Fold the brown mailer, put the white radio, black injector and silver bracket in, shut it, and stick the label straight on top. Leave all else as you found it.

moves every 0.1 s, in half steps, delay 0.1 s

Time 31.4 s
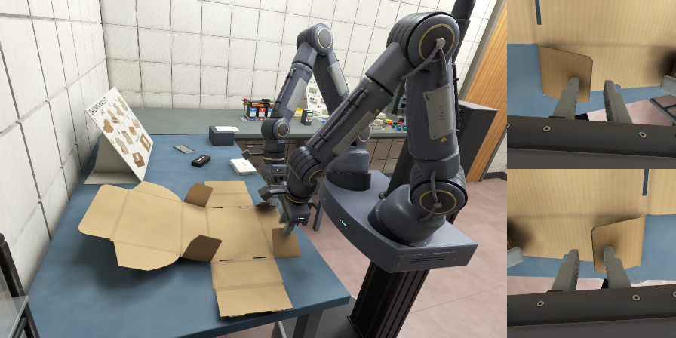C525 R526616439505597475480526594030e551496493 L533615406495597525480474595030e578492392

R492498539520502519500 L505464451472500493500e529488551
R497512530510502531495 L502450453478500495489e532488535
R500518524504502536500 L484454457483500497500
R500518522502502537500 L460464462488500499470
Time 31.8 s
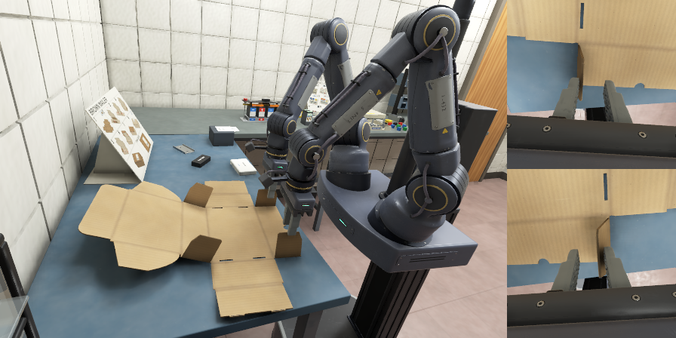C525 R524614448492599490479508597030e560492486 L534608396499600505480495598030e585489403

R500518522501502535497 L433478470
R499516521501502535500 L422486475
R500506513501500521500 L449496487
R500498504502500508500 L485498496
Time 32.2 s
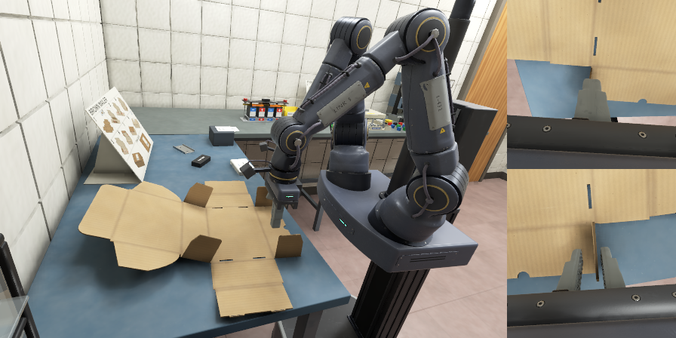C525 R524619453465593492479500598022e574491465 L520602389500600500480500598000e578493404

L499498503
R503500501500500500478
hold
hold
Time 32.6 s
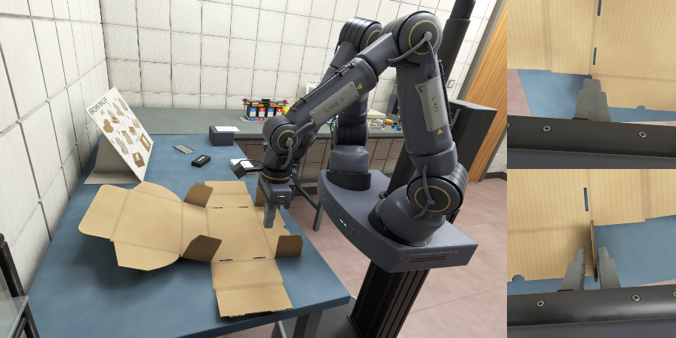C525 R524618453464593492479500598003e574491464 L519602389500600500480500598000e577493404

hold
hold
hold
R497496499503500488500
R491492500507500472500 L502498504
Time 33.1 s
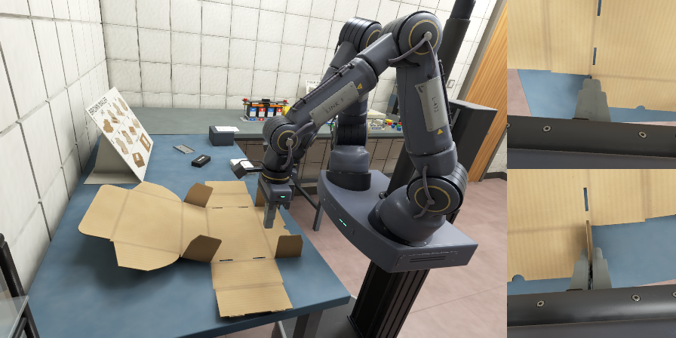C525 R524618453464593493479500598002e572491467 L519602389500600500480500598000e577493404

R482488500509500458500
R476486500510500451500
R474486497511502444500
R475488494513502439500
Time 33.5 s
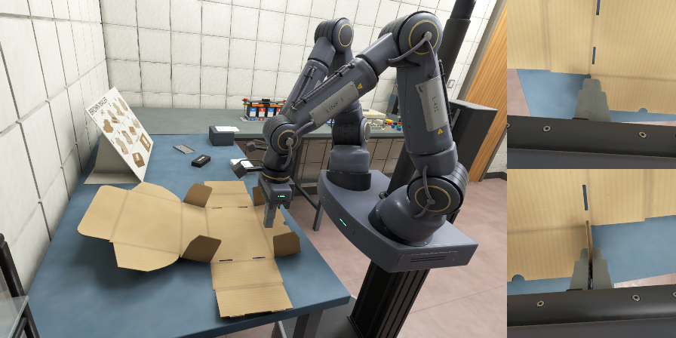C525 R520616453489599498479499598002e558493484 L519602389500600500480500598000e577493404

R477492493513500439500
R477496493510500442500
R480500494510500447500
R480504496510500451500
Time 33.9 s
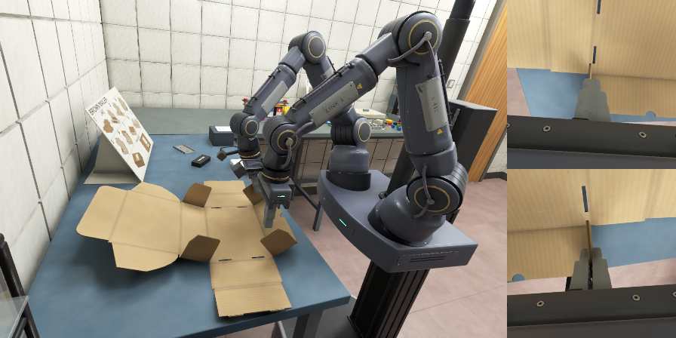C525 R513614451536593508479500598002e537509482 L519602389500600500480500598000e578493404

R485504496507500463500
R492504497504500476500 L503502501
R499502498503500488500 L510514502
R503502501502500495520 L512526503
